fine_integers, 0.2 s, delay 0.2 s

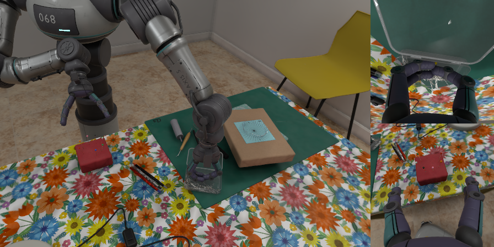R 290 132 69, 72 40 -57, 49 -87 1, 83, tips 0 -50 96, 8 50 97, -8 49 97. L 365 431 5, 17 2 -99, -12 99 0, 0, tips 0 5 84, 8 -2 84, -8 -3 84. Camera 732 415 471, -76 -7 -64, -15 99 7
28970,13234,6916,-25157,-6629,-13098,8320,0,-5039,9578,760,4957,9687,-760,4943,9691,36481,43098,548,-1811,29666,120,0,0,486,8378,760,-244,8436,-760,-262,8394

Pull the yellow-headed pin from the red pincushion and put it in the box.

28971,13232,6915,-25157,-6629,-13098,8320,0,-5031,9583,760,4908,9685,-760,4936,9696,36482,43095,553,-1809,29667,120,1015,0,1086,8378,760,-1044,8436,-760,-1062,8494
